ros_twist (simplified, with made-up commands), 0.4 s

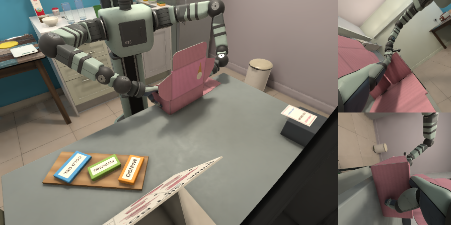R 534 -42 853, 43 37 -82, -32 92 24, 7, tips 14 28 105, 17 47 104, 3 48 104, -11 48 102. L 447 180 831, -8 -56 -83, -29 81 -52, 22, tips 46 -87 62, 26 -115 87, 4 -129 85, -13 -124 80. Base. Camera 1153 -326 1379, -68 35 -65, 47 88 -3

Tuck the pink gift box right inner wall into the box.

right_twist: {linear: {x: 0.000, y: 0.000, z: 0.000}, angular: {x: 0.00, y: 0.00, z: 0.00}}
right_gripper: {position: 0.000}
right_thumb: {thumb_x: 0.000, thumb_y: 0.000, thumb_z: 0.000}
right_index: {index_x: 0.000, index_y: 0.000, index_z: 0.000}
right_middle: {middle_x: 0.000, middle_y: 0.000, middle_z: 0.000}
right_ring: {ring_x: 0.000, ring_y: 0.000, ring_z: 0.000}
left_twist: {linear: {x: -0.006, y: -0.002, z: 0.005}, angular: {x: -0.01, y: 0.08, z: 0.00}}
left_gripper: {position: 0.020}
left_thumb: {thumb_x: -0.003, thumb_y: 0.001, thumb_z: 0.001}
left_index: {index_x: -0.002, index_y: -0.003, index_z: -0.004}
left_middle: {middle_x: 0.000, middle_y: 0.000, middle_z: 0.000}
left_ring: {ring_x: -0.003, ring_y: 0.002, ring_z: 0.000}
cmd_vel: {linear: {x: 0.000, y: 0.000}, angular: {z: 0.000}}
